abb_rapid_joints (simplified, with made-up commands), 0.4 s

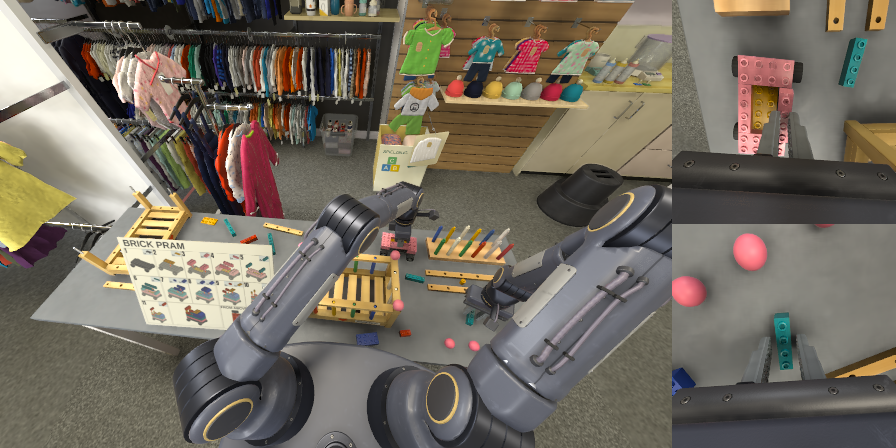R joints 19 36 -23 118 -10 16 -5, 328 -398 23, 0 0 -100, 38 92 0, 28. L joints -42 81 -20 48 11 62 115, 538 -176 83, -3 -12 -99, -99 11 1, 9. Torso joints 541. Base. Camera 49 5 769, 62 6 -78, 10 -100 0
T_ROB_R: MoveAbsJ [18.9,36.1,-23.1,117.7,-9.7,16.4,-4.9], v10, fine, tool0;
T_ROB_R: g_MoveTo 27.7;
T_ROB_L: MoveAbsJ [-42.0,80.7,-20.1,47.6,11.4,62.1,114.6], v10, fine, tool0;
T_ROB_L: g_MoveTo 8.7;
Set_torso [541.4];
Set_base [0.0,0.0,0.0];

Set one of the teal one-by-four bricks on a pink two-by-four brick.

T_ROB_R: MoveAbsJ [18.8,36.0,-23.2,118.1,-9.8,16.2,-4.9], v10, fine, tool0;
T_ROB_R: g_MoveTo 6.7;
T_ROB_L: MoveAbsJ [-43.6,83.7,-22.8,43.3,9.1,66.4,117.6], v50, fine, tool0;
T_ROB_L: g_MoveTo 0.0;
